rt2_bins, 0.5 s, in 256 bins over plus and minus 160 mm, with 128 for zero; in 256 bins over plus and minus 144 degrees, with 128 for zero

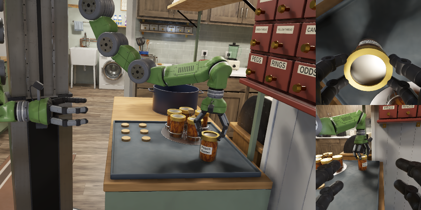R 443 31 236, 31 95 0, 95 -31 0, 81, tips 18 -48 146, 18 48 146, -18 48 146, -18 -49 147. L 543 498 116, 0 0 -100, -83 -56 0, 57, tips 19 36 146, 18 -37 146, -18 -36 146, -18 36 146. Base. Camera 1211 -228 485, -79 55 -27, 56 83 7

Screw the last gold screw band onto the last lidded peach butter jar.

0 128 128 128 128 128 128 92 128 128 128 128 128 128 128 128 128 128 128 128 128 128 127 128 128 78 171 128 128 128 128 128 127 128 128 128 128 128 128 128 128 128
